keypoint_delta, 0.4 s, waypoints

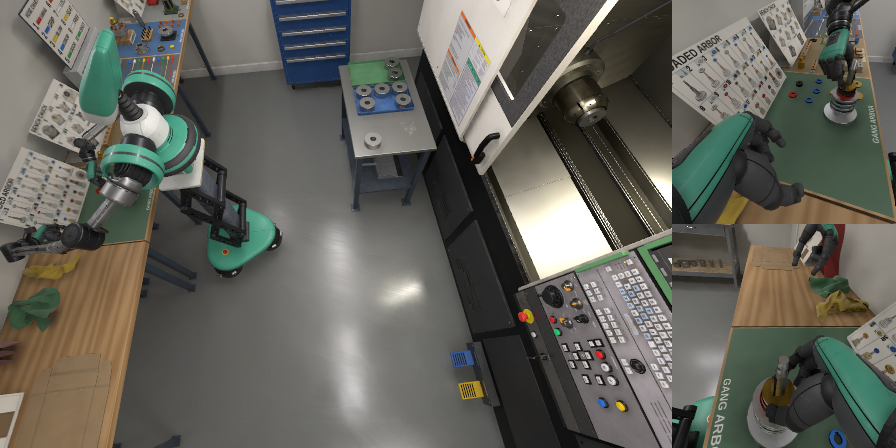R -1205 1216 819, 48 87 -15, -29 0 -96, 27, tips 15 17 125, 15 76 126, 6 43 74, -10 40 65, -22 40 57. L -1257 1159 514, 37 87 33, 67 -1 -74, 35, tips 15 -13 125, 15 -81 125, 7 -44 74, -10 -41 66, -21 -39 60. Base. Camera 1361, -2 90 43, 100 2 0

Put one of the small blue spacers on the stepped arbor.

R496492501499500496502500505t500502500i500500500m500500500r500500501l501499502 L500500500497500503503500497t500500500i500500500m500500500r500500500l500500500
